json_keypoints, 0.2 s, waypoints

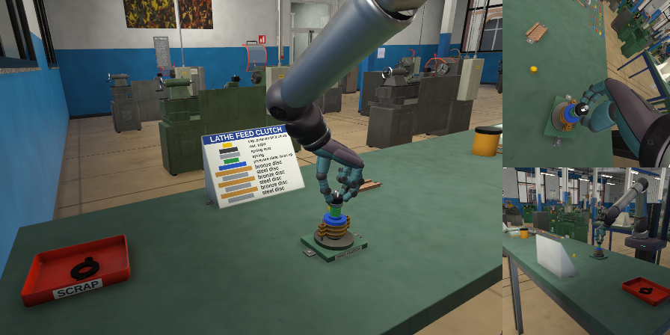R 491 -85 122, 0 -1 -100, -32 -95 1, 22, tips 10 28 124, 25 66 125, 5 64 125, -10 43 56, -22 42 51. Base. Camera 73 385 395, 80 -50 -32, -54 -84 -3
{"arm": {"points": [491.3, -83.2, 242.4, 497.7, -65.2, 122.2, 484.6, -104.6, 122.7], "thumb": [10.3, 28.4, 124.0], "index": [24.6, 66.2, 125.4], "middle": [5.4, 63.6, 124.7], "ring": [-9.7, 43.1, 55.8], "little": [-22.0, 41.6, 51.2]}, "base": [0.0, 0.0, 0.000]}

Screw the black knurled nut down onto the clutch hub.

{"arm": {"points": [493.5, -84.5, 241.7, 495.9, -60.2, 121.6, 490.1, -109.5, 121.8], "thumb": [10.9, 23.5, 123.9], "index": [24.6, 71.8, 125.3], "middle": [5.5, 69.2, 124.6], "ring": [-9.8, 42.7, 55.8], "little": [-21.7, 41.7, 51.2]}, "base": [-0.2, -0.1, 0.000]}
